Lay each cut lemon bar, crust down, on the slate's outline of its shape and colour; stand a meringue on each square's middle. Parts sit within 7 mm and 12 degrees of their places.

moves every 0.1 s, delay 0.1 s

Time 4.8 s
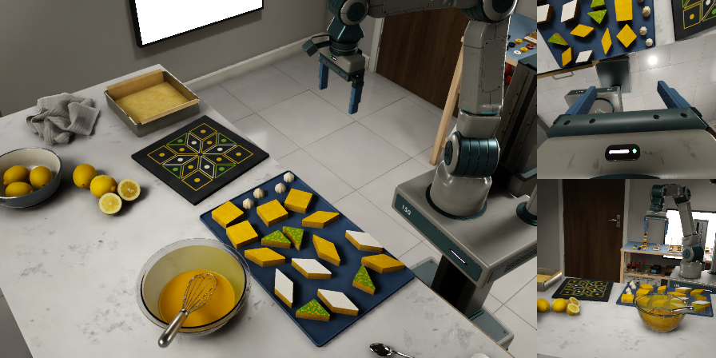C541 R542669512500600500449500586110e626617539

hold
B499500498
B498500492
B495500482
B493500472
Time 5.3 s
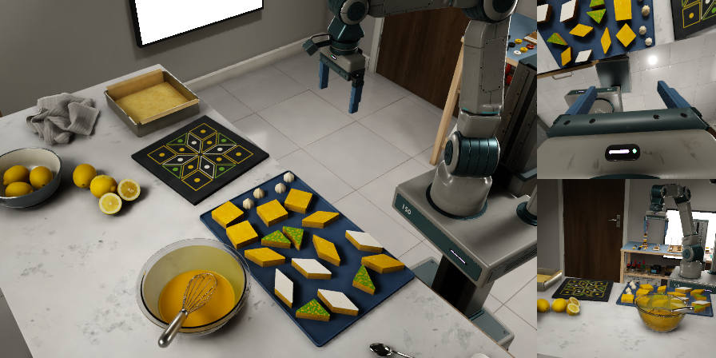C541 R543669513500600500450500587110e626617539

B490500463
R500500501 B488501456
R500500501 B485501448
B484501442
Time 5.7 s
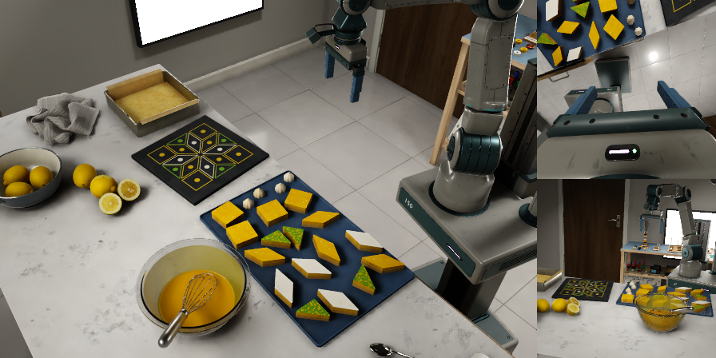C541 R546669526500600500460500592110e632617543

B482501436
B481501430
B479502425
R501500501 B478502420
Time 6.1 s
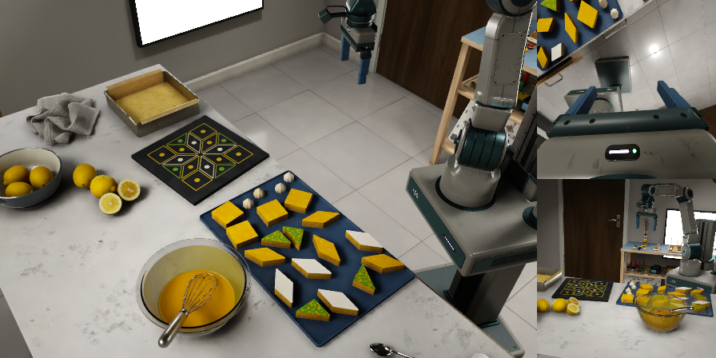C541 R557669548500600500478500598110e643617548

B477502417
B476502416
B476502414
B476502414
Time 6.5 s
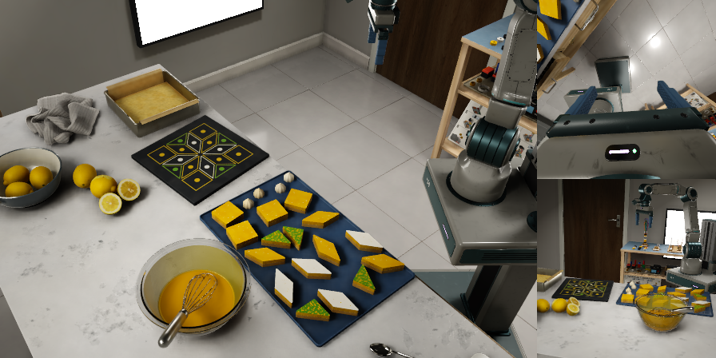C541 R576669572500600500502500600110e659617551

B476502414
B476502416
B477502417
B478502421
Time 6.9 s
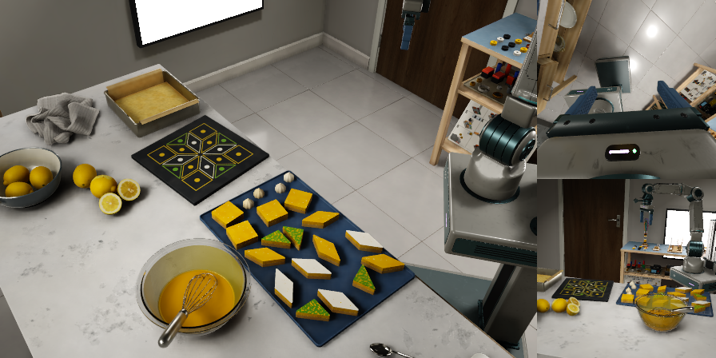C541 R601669592500600500527500596110e676617551

B479502425
B480502431
B482501436
B484501443
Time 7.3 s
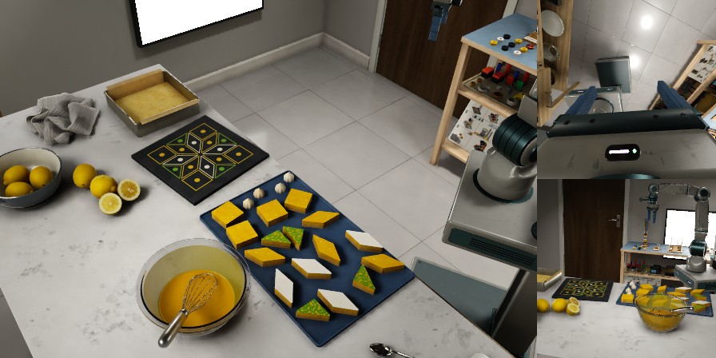C541 R626669603500600500547500588110e691617547

R499500500 B486501449
B488501456
B490501464
R499500500 B492501473
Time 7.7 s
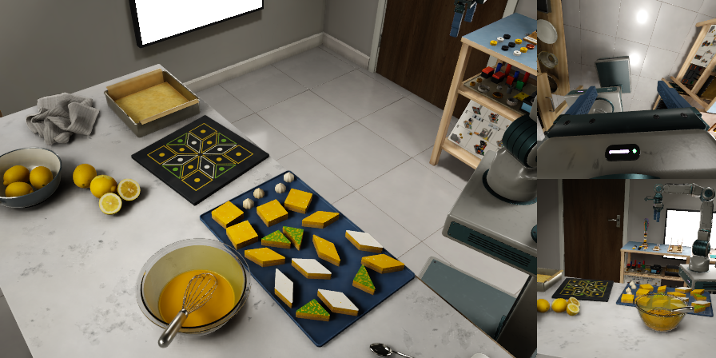C541 R643669608500600500559500581110e700617542

B495501481
R499500499 B497501490
B503501495
R499500500 B512501493
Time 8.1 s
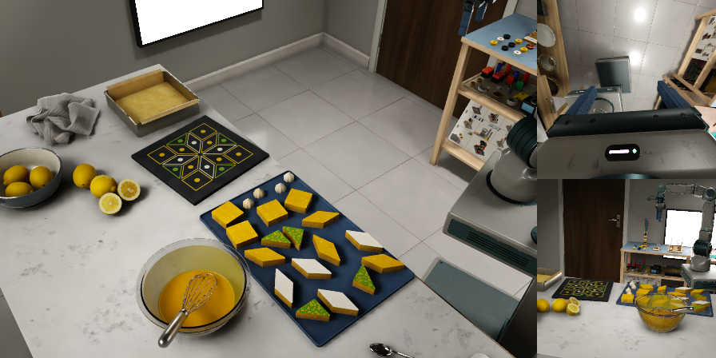C541 R649669608500600500563500578110e704617540

B525500485
B538500474
B549499464
R500500501 B557498460
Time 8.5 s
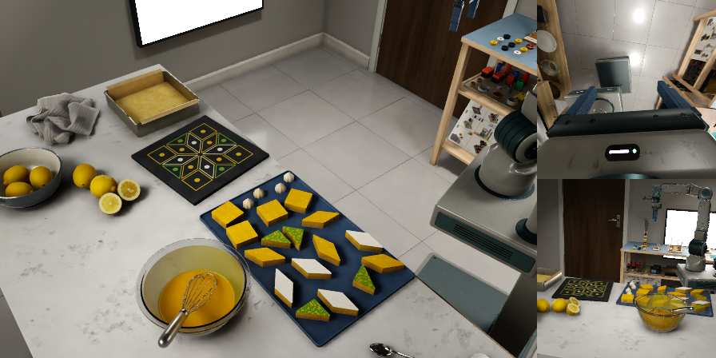C541 R643669617500600500565500576110e697617545

B562497456
B566497456
B568497456
B567496457
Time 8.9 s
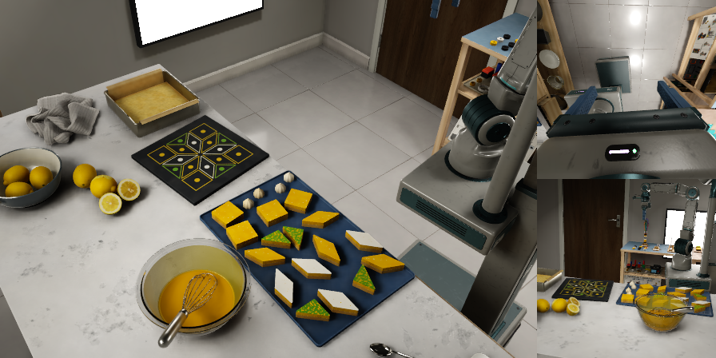C541 R635669639500600500573500568110e682617561

B564496459
R501500500 B557497465
B549498473
B538498479
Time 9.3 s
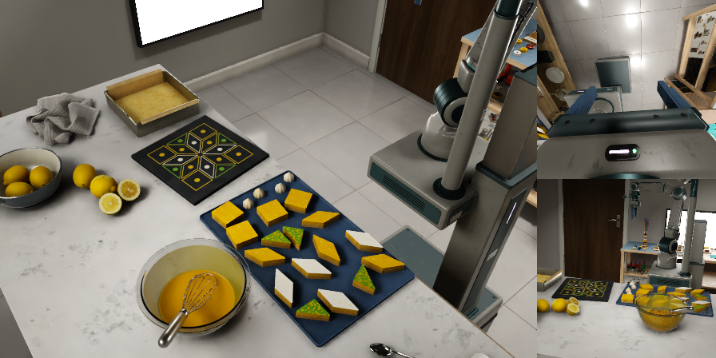C541 R630669661500600500581500559110e667617579

B527498485
B514499493
B504499502
R500499498 B501499509
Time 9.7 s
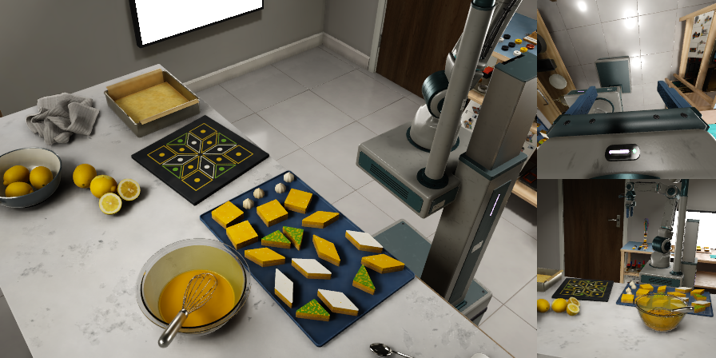C541 R628669670500600500583500556110e661617588

B502499516
B505499523
R499501501 B507499531
B509499538
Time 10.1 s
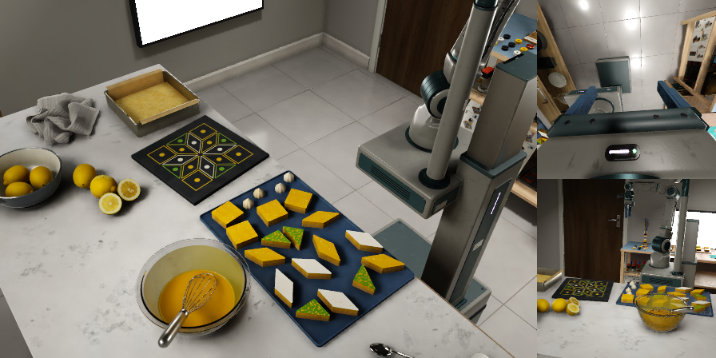C541 R623669669500600500580500560110e660617589

B511499546
R499500500 B512499552
B514499559
B515500566
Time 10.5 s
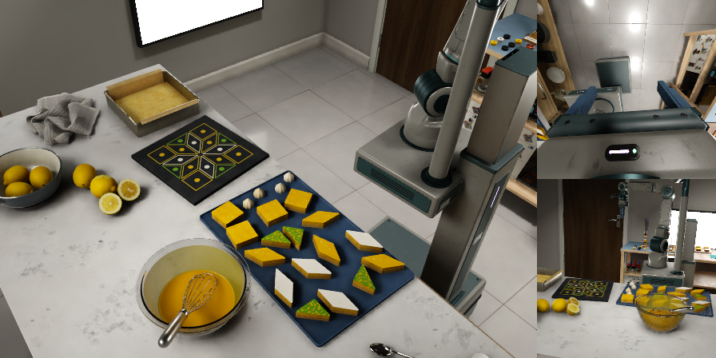C541 R607669670500600500572500569110e654617594

B516500573
R499500500 B517500579
B518500582
B519501586
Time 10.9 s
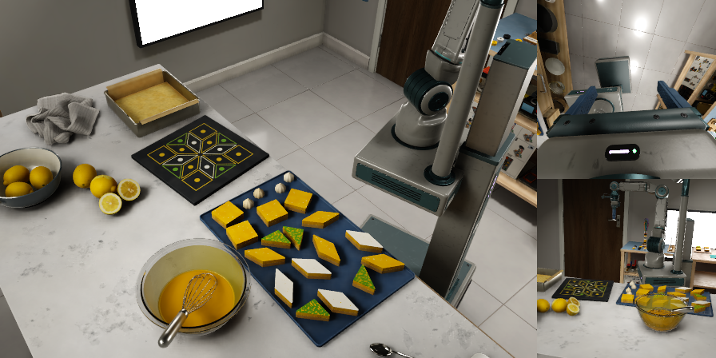C541 R584669666500600500557500582110e645617601

B520501591
B520501594
B521501595
B521502596
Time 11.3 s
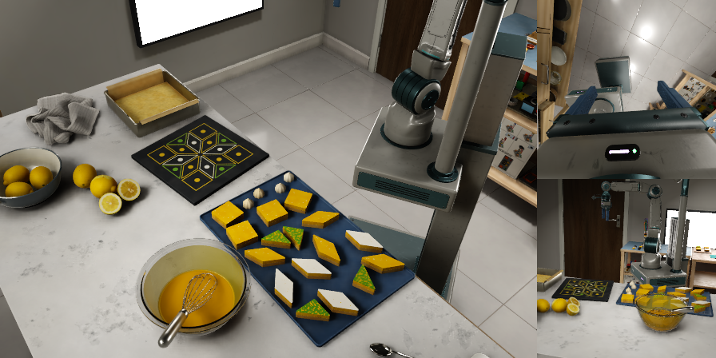C541 R556669656500600500536500593110e631617607

B521502597
B521502597
B521502594
B521502592
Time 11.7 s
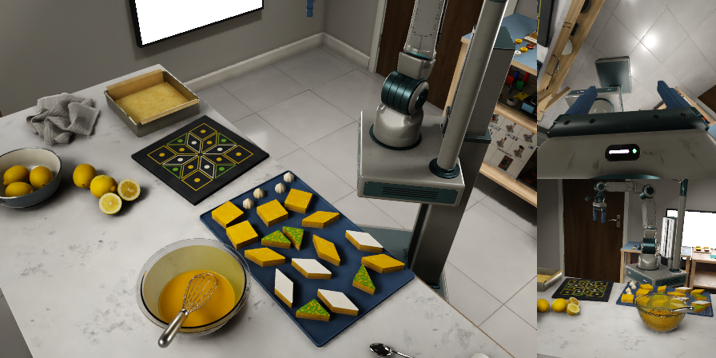C541 R531669638500600500511500599110e616617610

B521502591
B520502587
B519502583
B517502578
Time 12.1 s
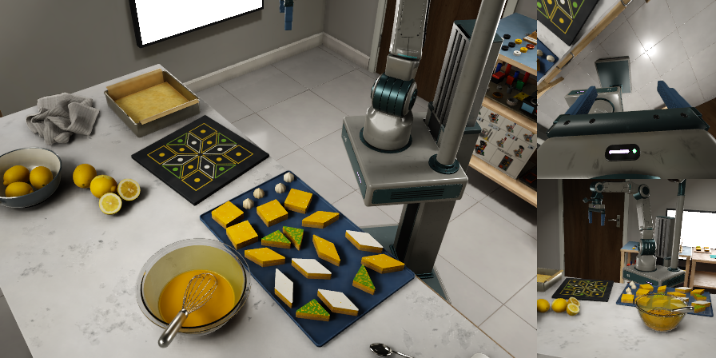C541 R511669615500600500487500599110e601617609

B516501572
B515501566
B514501560
B513501554
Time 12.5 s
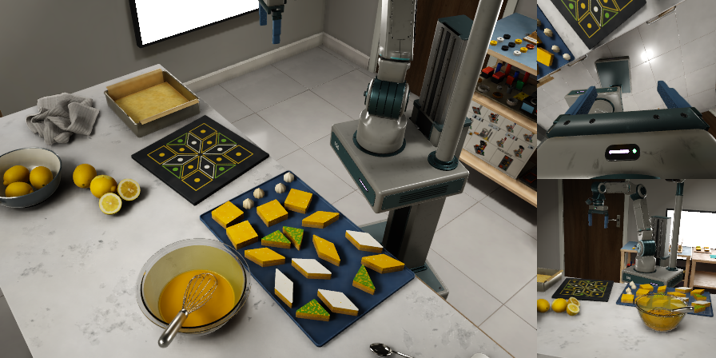C541 R500669594500600500468500595110e589617605

B511501547
B510501539
R500500501 B508501532
B506501523
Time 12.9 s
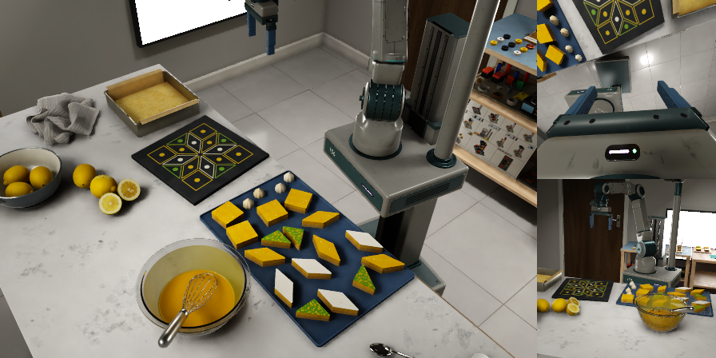C541 R495669579500600500456500590110e581617601

B504501516
R501499501 B502501508
hold
hold
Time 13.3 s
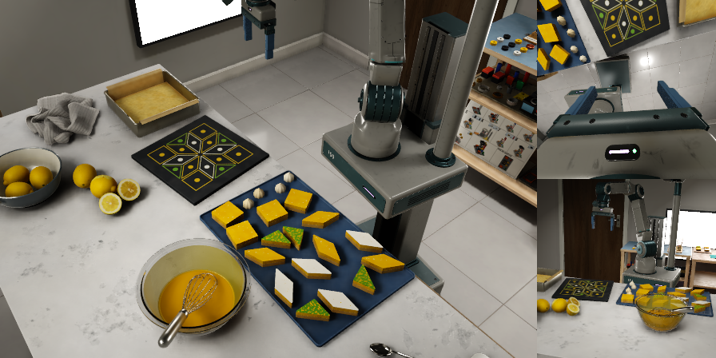C541 R494669574500600500452500588110e578617599

hold
hold
R503503495500501500460 B500500500
R506507488500503500460
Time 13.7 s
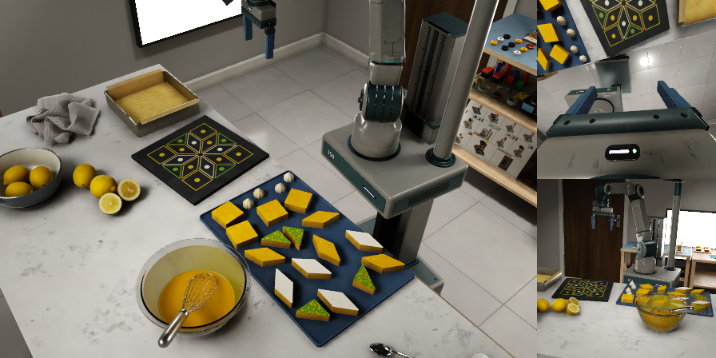C541 R494669574500600500452500588110e578617599

R511513476500505500460
R514518467500507500476
R517524462500508500500
R518527461500508500500e503499495
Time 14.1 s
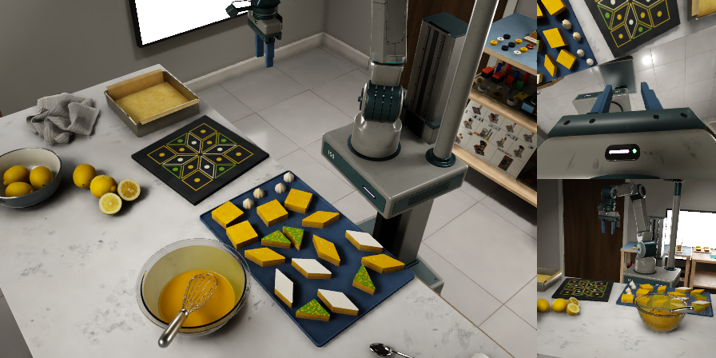C541 R499675564500600500459500591050e580617597

R519529460500508500500e501498494
R519529460499508500500e500497491
R519529459499508500500e499496486
R519528459499509500500e497496483
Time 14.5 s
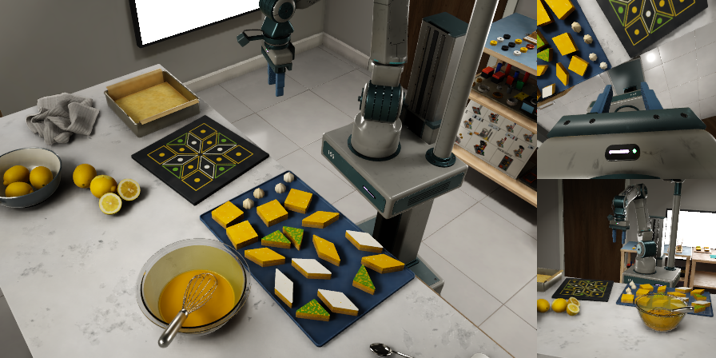C541 R507687547500600500470500595050e581616594

R518528460500509500500e496496480
R518528460500508500500
R519529459499508500500
R519529460499508500500
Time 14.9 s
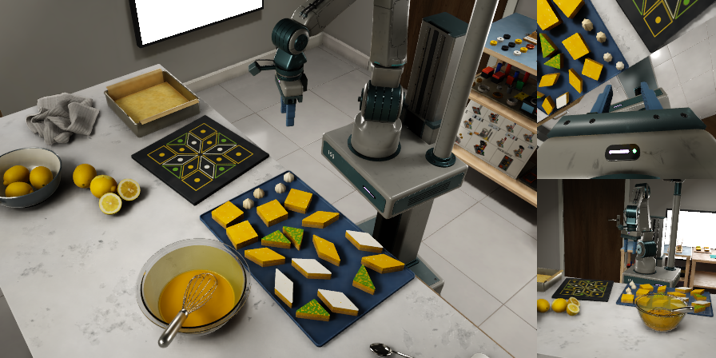C541 R515699531500600501482499598050e580614585

R519528460499508500500
R519528460500509500500
R519530460500509500500
R518531460499508500500
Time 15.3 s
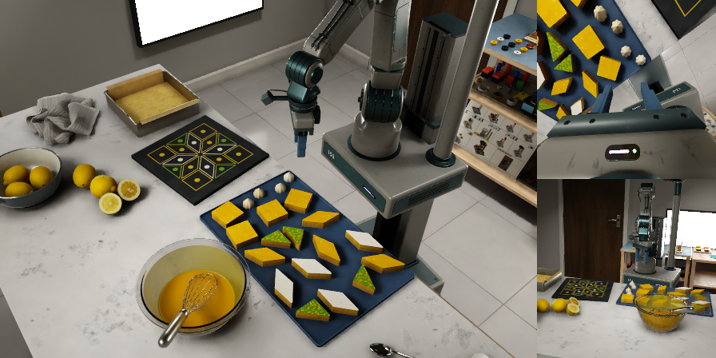C541 R523711514500600501495499600050e578613572

R518533460499508500500
R518535460499508500500
R518533461500508500500
R517529464500508500500
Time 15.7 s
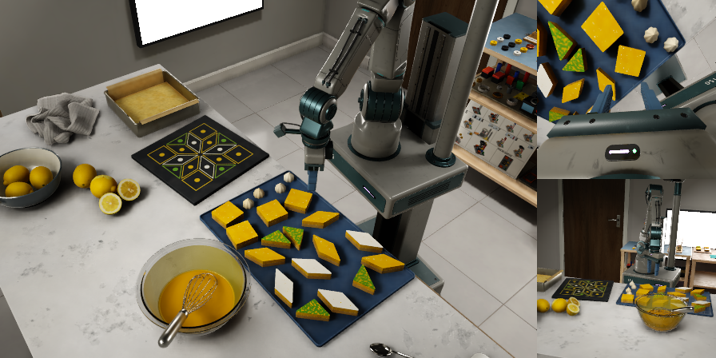C541 R531726497500600500507500600050e577614554

R513521472499506500500e504509468
R508513482499504500500
R504505492
R501502498
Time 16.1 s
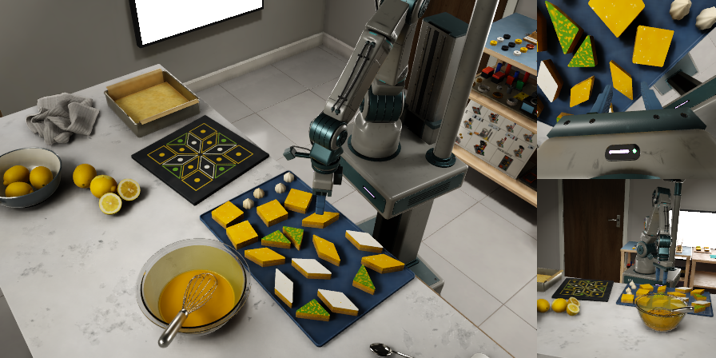C541 R536734487500600501515499599050e578618540

hold
hold
R501508497
R503516494500499500500
R503521495500499500500
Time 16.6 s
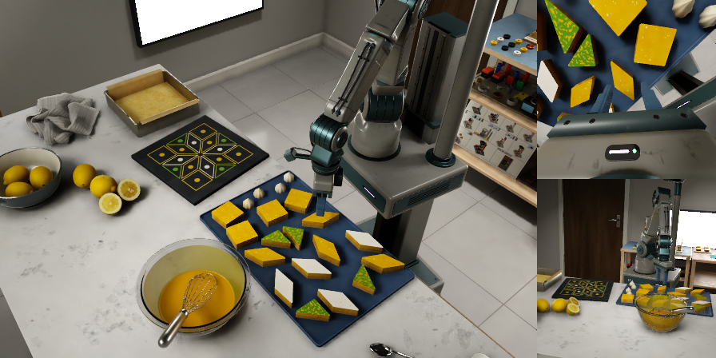C541 R536735487500600500515500599050e578618538

R501520498
R500515500
R499510500
R500505500
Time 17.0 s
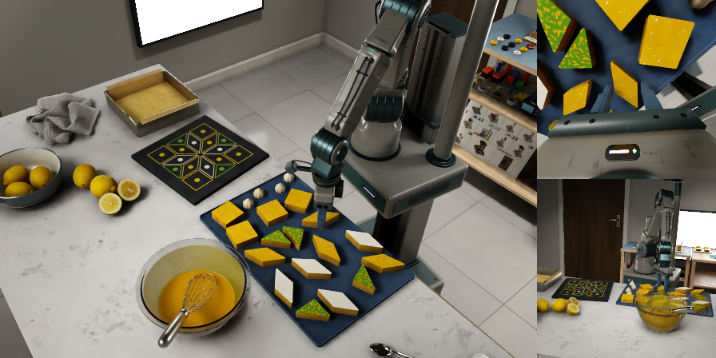C541 R537743485500600500514500599050e577621532

hold
hold
R500500500500500500483
hold
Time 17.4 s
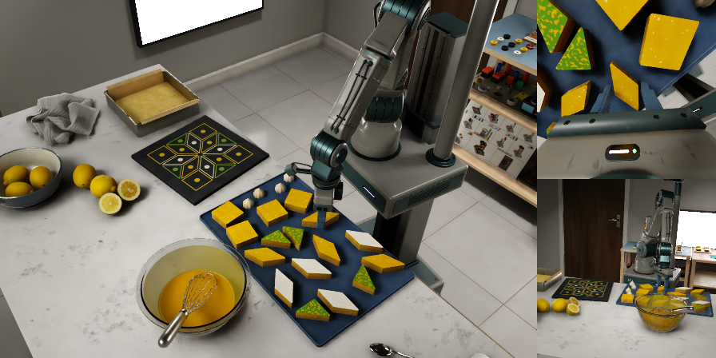C541 R537744485500600500514500599050e577622531

hold
hold
hold
hold
